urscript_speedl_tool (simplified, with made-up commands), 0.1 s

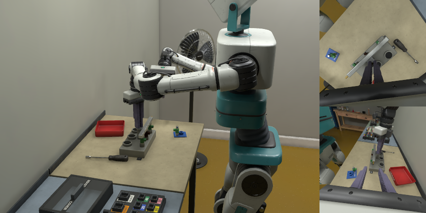R -12 638 1758, -19 57 -80, -97 0 23, 44. L -96 707 1552, 0 100 0, -74 0 -67, 7. Base. Camera 1588, 0 37 93, 100 0 0

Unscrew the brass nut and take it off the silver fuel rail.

right: speedl(in_tool([0.000, 0.000, 0.000, 0.00, 0.00, 0.00]), a=5)
right: rq_move(168)
left: speedl(in_tool([0.000, 0.000, 0.000, 0.00, 0.00, -2.15]), a=5)
left: rq_move(255)
set_base([0.000, 0.000, 0.00])
